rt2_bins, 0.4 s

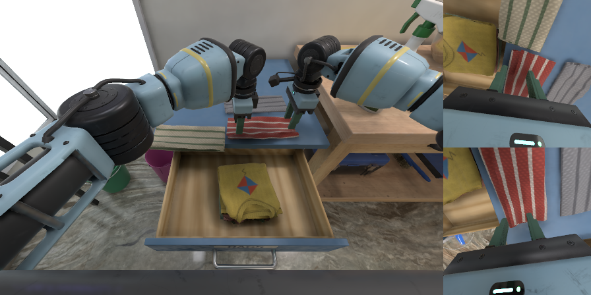R 629 -226 178, 0 1 -100, 100 2 0, 39. L 610 -55 175, -1 0 -100, 100 3 -1, 41. Base. Head 0 52. Camera 207 0 570, 62 0 -79, 0 -100 0

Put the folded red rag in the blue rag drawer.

0 130 129 126 128 128 128 164 135 127 125 128 128 130 161 128 128 128 128 128
